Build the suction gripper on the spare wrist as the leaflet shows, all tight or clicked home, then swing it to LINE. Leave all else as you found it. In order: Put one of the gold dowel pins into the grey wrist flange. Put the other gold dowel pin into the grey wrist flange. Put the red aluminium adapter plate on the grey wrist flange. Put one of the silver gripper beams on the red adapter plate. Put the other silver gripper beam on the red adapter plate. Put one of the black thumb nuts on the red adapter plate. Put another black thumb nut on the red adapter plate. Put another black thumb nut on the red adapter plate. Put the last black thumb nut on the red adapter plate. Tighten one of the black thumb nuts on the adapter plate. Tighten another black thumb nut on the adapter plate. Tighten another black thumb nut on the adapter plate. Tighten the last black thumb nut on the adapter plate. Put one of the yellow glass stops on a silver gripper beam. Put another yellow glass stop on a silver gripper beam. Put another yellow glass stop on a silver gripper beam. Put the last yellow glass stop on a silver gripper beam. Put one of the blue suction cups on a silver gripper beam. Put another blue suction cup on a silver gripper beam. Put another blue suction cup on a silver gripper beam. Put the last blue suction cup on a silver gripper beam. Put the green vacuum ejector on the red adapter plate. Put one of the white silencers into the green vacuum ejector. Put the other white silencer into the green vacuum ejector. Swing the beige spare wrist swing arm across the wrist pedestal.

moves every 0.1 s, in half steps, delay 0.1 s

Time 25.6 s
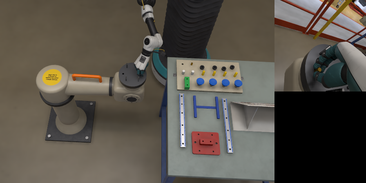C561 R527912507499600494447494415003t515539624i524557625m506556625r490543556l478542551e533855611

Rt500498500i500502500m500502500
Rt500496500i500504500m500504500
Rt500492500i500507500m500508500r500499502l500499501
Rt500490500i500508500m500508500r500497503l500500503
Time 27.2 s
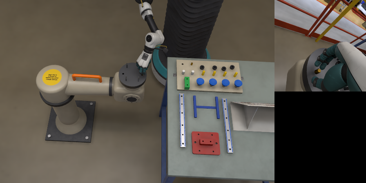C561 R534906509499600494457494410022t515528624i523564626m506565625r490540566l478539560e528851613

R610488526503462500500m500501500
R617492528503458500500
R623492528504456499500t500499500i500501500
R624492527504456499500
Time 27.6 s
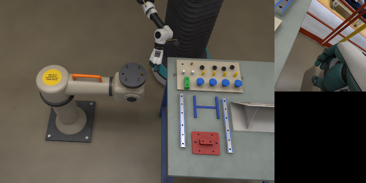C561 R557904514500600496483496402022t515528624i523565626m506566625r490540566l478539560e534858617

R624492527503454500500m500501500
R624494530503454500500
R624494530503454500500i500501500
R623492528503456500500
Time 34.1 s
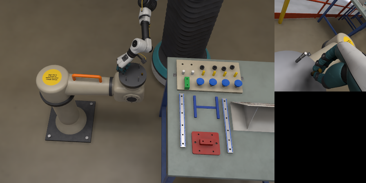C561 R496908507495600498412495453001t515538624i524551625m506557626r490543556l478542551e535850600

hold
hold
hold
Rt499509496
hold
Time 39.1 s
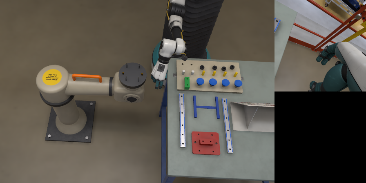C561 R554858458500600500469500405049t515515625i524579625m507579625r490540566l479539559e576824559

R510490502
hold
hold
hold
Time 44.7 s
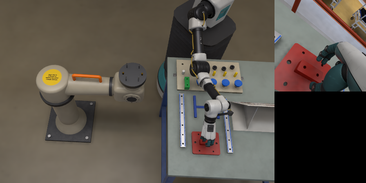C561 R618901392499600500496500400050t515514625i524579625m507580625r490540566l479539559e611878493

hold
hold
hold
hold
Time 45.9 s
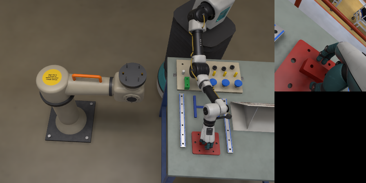C561 R619910391500600500496500400049t515515625i524579625m507580625r490540566l479539559e612880494

Rt500508499i500496500m500496500r500500499
Rt500499500i501500500m500501500r500500501
Rt500498500i500500501m500499500
Rt500503500i500495500m500495500r500500501
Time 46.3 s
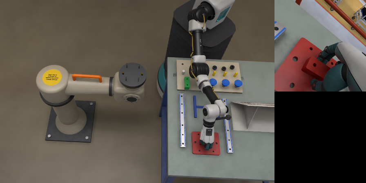C561 R619912391500600500496500400041t515521624i524576625m506577625r490540566l479539559e612880494

Rt500503500m500496500
Rt500504500i500493499m500496500
Rt500503500i500495500m500496500
Rt500503500i500495500m500496500
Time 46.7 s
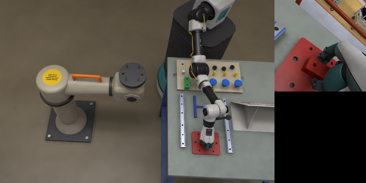C561 R619912391500600500496500400034t515523624i524571625m506572625r490540566l479539559e612880494

Rt500503500i500501500m500496500
Rt500503500m500501500
Rt500504500m500501500
Rt500506499i499495499m500496499r500500499
Rt501519494i498487497m499488496r500500497l500501498
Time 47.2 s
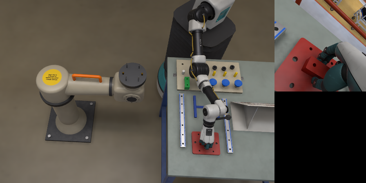C561 R619912391500600500496500400028t515527624i524570625m507570625r490540566l479539559e612880494

Rt503532487i498480495m499481493l501500497
Rt504535485i498480494m499480492r500500497l501500497
Rt504535484i498480494r500500497l501500497
Rr500500497
Rr500500497l500500498
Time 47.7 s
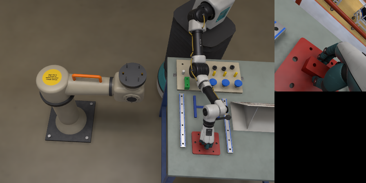C561 R619912391500600500496500400025t515528624i524568625m506568625r490540561l479539555e612880494

Rr500500497l500500498
hold
Rr500501497l500501498
hold
hold
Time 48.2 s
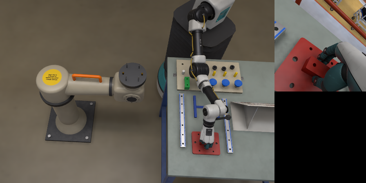C561 R619912391500600500496500400025t515528624i524568625m506568625r491541558l479540552e612880494

R500496506r499501499l500501499
hold
hold
R500466506t504535485r500501499l500501499
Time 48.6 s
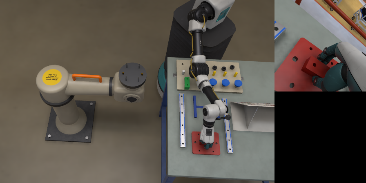C561 R619912391500600500496500400025t515528624i524569625m506569625r490542557l478541551e612881494

R498434507
R500404506
R500390516498498501500
R505398539498494501500
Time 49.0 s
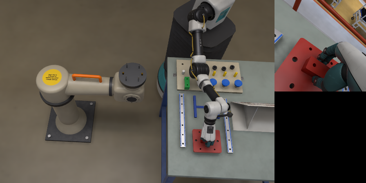C561 R619899392500600500496500400025t515528624i524568625m506568625r490542556l478542551e612877492

R504416563500492500500
R506460583500490500500
R505496588500488500500
R503518564
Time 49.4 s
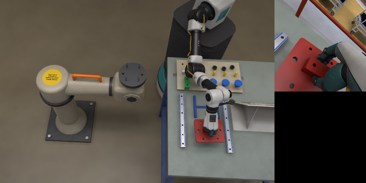C561 R620890406500600499503499400025t515528624i524568625m506568625r490542556l478542551e602885497

R502514530502496499500
R502504509
hold
hold
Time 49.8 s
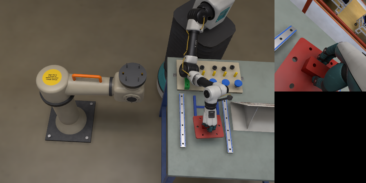C561 R620893409500600500505500400025t515528624i524568625m506568625r490542556l478542551e598888499

hold
hold
R500484503e503488497
R500470503e504476499
R501454504e506460500
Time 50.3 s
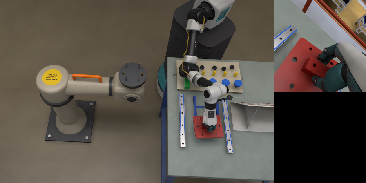C561 R620892409500600500505500400025t515528624i524568625m506568625r490542556l478542551e598886499

R500444506e507450502
R501436504e508444501
R501438504e508444501
R503442503e508446501
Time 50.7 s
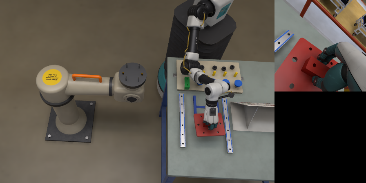C561 R620882410500600500505500400025t515528624i524568625m506568625r490542556l478542551e600876499

R500450503e505448503
R500450503e503450503
R501450504e503450503
R501448504e503450503
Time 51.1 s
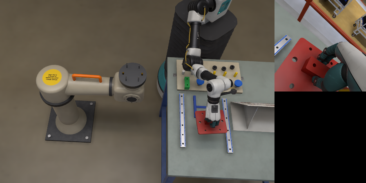C561 R620873409500600500505500400025t515528624i524568625m506568625r490542556l478542551e601866500

R501448504e504448502
R501448504e504448502
R501448504e504448502
R500448503e501448502
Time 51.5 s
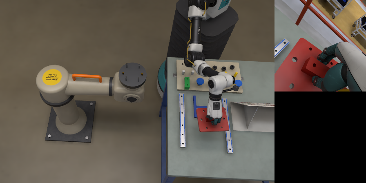C561 R620865410500600500505500400025t515528624i524568625m506568625r490542556l478542551e602857501

R500448503e501448502
R501450504e501450502
R501448504e501450502
R501450504e501450502
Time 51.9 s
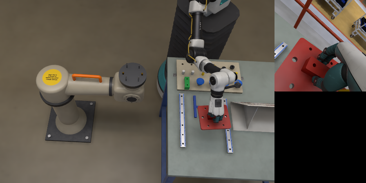C561 R620856409500600500505500400025t515528624i524568625m506568625r490542556l478542551e602847501

R501452504e501450502
R501460504e500454503
R501470504e497470503
hold
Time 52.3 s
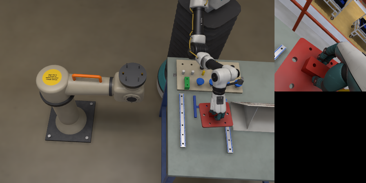C561 R620849409500600500505500400025t515528624i524568625m506568625r490542556l478542551e602839502

hold
hold
hold
hold
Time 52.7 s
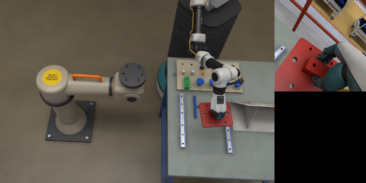C561 R620849409500600500505500400025t515528624i524568625m506568625r490542556l478542551e602840502

hold
B497499498
B490498495
B481496490
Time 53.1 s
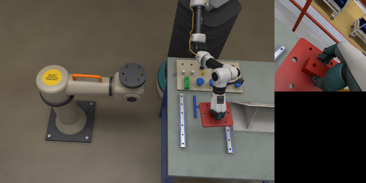C561 R619849410500600500504500400025t515528624i524568625m506568625r490542556l478542551e600840504

B472495485
B464493480
B456492477
B450491474
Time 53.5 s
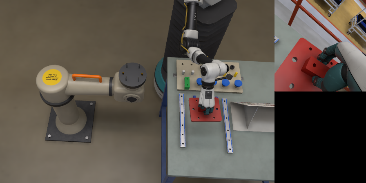C561 R599849420500600500500500400025t515528624i524568625m506568625r490542556l478542551e582840516

B445490470
B441490468
B438489467
B437489466
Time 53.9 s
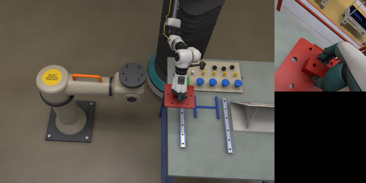C561 R565849441500600500490500400025t515528624i524568625m506568625r490542556l478542551e557840540

B438489466
B440490468
Rt505536484i497480493r500501500 B442490469
B446490471
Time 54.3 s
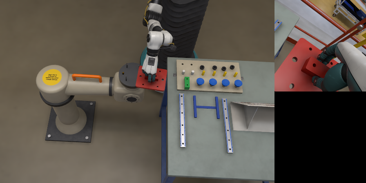C561 R529849469500600500481500402025t515528624i524568625m506568625r490542556l478542551e532840566

B451491474
B459493478
B466494481
B475495486
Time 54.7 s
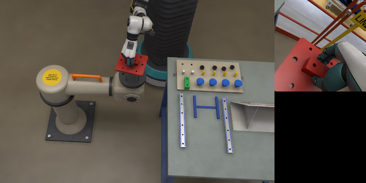C561 R505849492500600500473500404025t515528624i524568625m506568625r490543556l478542550e516839587

B483496491
hold
hold
hold
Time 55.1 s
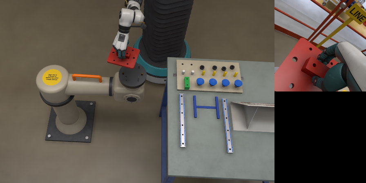C561 R497848499500600499471500404025t515528624i524568625m506568625r490543556l478542550e512839592

hold
hold
hold
hold
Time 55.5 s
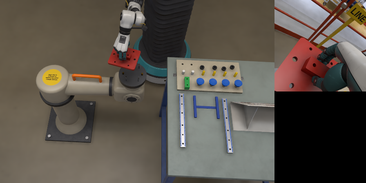C561 R498849498500600500471500404025t516528624i524568625m506568625r490543556l478542550e512840592

hold
hold
R517520544500496500500
R530548586500490500500
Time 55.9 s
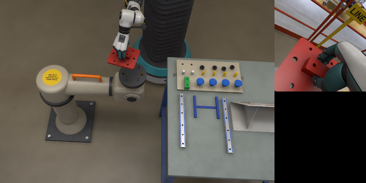C561 R498849498500600500471500404025t516528624i524568625m506568625r490543556l478542550e511841594

R536568614501488502500
R536564614500486500500
R538566613500486500500
R539568609500486500500
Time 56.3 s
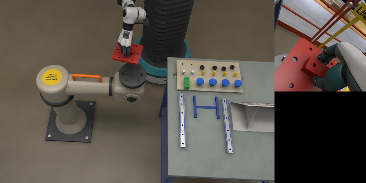C561 R505863519500600499479499402025t516528624i524568625m506568625r490543556l478542550e493853616

R541568608502488499500
R542568609502488499500
R541568610502488499500
R538564605502488499500
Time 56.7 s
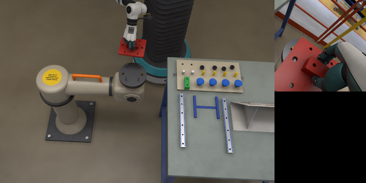C561 R512878540500600499487499401025t516528624i524568625m506568625r490543556l478542550e479851637

R530544577502490499500
R520522547
R510506518501496502500
R505498503501498502500
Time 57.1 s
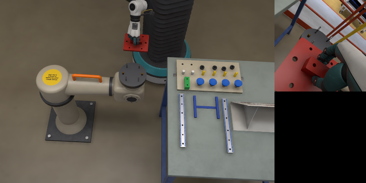C561 R517887554500600499493499400025t516528624i524568625m506568625r490543556l478542550e475849646

hold
hold
hold
hold
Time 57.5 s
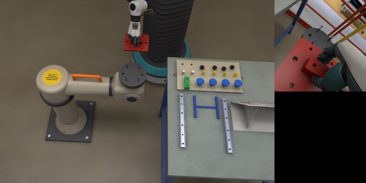C561 R517887554500600500494500400025t516528624i524568625m506568625r490543556l478542550e475850646

hold
R506496498
hold
hold
hold
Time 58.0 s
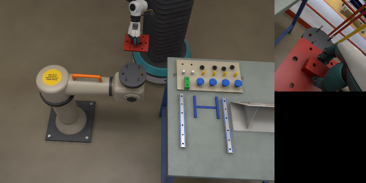C561 R517888553500600500494500400025t516528624i524568625m506568625r490543556l478542550e477851646

hold
R496492450
R491494399498498501500
R490496368
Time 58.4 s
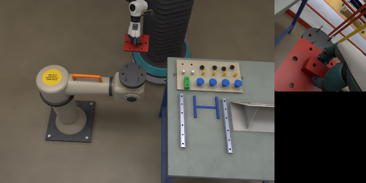C561 R516888548500600500494500400025t516528624i524568625m506568625r490543556l478542550e485858640

R490498368500498500500
R489496372500498500500
R486496377498496501500
R489502393
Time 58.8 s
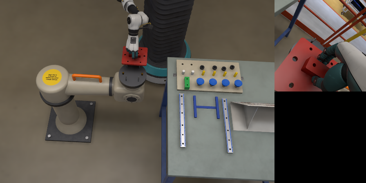C561 R513889521500600501495501400025t516528624i524568625m506568625r490543556l478542550e504862620

R492510414t503536484
R496512450
R498508480
R500500500
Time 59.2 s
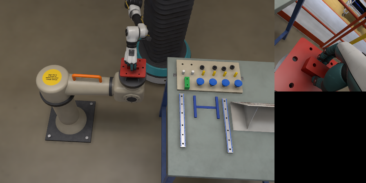C561 R512893506499600501496501400025t515528624i524568625m506568625r490543556l478542550e512860610

R501494504
hold
hold
hold
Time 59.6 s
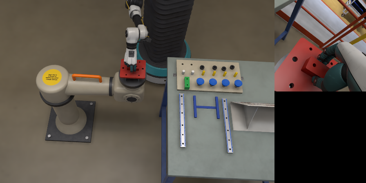C561 R512894506499600500496500400025t515528624i524568625m506568625r490543556l478542550e513860610

hold
R501488504
R500486506
hold
hold
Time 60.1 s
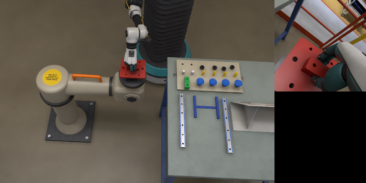C561 R511893507499600500496500400025t515528624i524568625m506568625r490543556l478542550e512860610

hold
R501498502
R501504502
R501508504
R501508504499500498500
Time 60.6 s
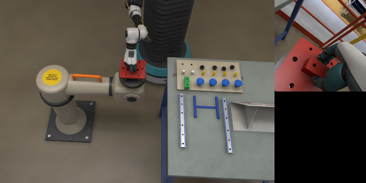C561 R511895506499600500496500400025t515528624i524568625m506568625r490543556l478542550e513860610

hold
hold
hold
R503500503
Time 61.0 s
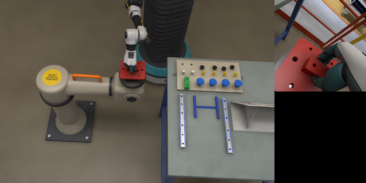C561 R511897507500600500496500400025t515528624i524568625m506568625r490543556l478542550e512861611

R503512503
R503518503
R501514502
hold
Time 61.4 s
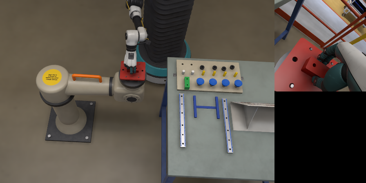C561 R511901507500600500496500400025t515528624i524568625m506568625r490543556l478542550e514861611

R501496504
hold
hold
R501488504
R501482504
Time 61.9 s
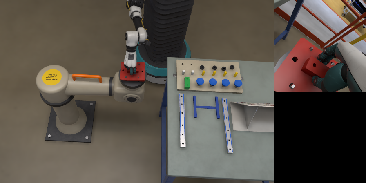C561 R511901507500600500496500400025t515528624i524568625m506568625r490543556l478542550e514861611

R500480503
R501482502
hold
hold
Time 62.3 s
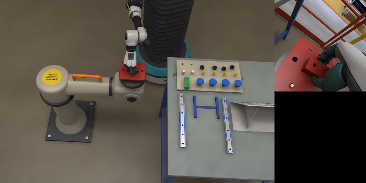C561 R511900507500600500496500400025t515527624i524568625m506568625r490543556l478542550e513861611

hold
R501496502
R501502502500500503500
R503502503
hold
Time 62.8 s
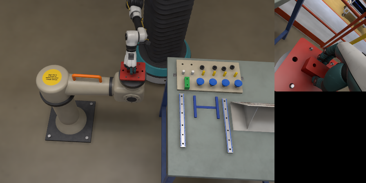C561 R511902506499600500496500400025t515527624i524568625m506568625r490543556l478542550e514862611

R501492504
hold
hold
R501486502
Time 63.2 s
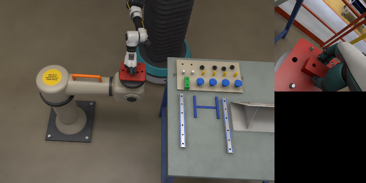C561 R511902507499600500496500400025t515527624i524568625m506568625r490543556l478542550e514862611

R501480502
R503476503
R501478504
hold
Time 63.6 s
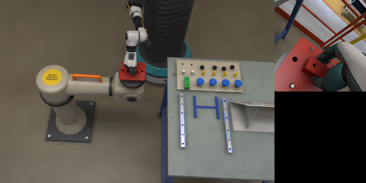C561 R511900507499600500496500400025t515528624i524568625m506568625r490543556l478542550e514861611

hold
hold
R504494502
R504498502499500498500
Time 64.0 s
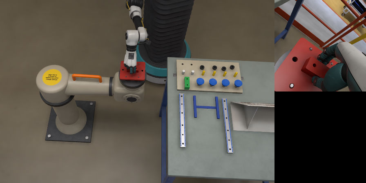C561 R511900507499600500496500400025t515528624i524568625m506568625r490543556l478542550e514861611

R503502503
R503502503
R503500503
hold
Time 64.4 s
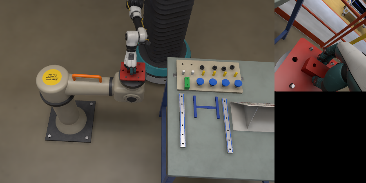C561 R511901506500600499496499400025t515527624i524568625m506568625r490543556l478542550e514862611

hold
R501490502
R503486503
R503482503
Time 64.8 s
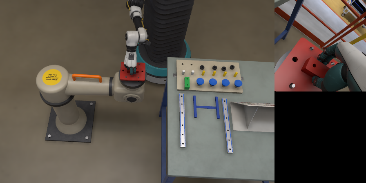C561 R511901507500600499496499400025t515527624i524568625m506568625r490543556l478542550e514862611

R503480503
R503480503
hold
hold
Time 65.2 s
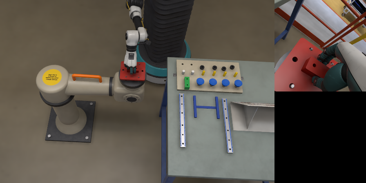C561 R511900507500600500496500400025t515527624i524568625m506568625r490543556l478542550e513861611

hold
R500494503
R498498501
R497502503
R500500503
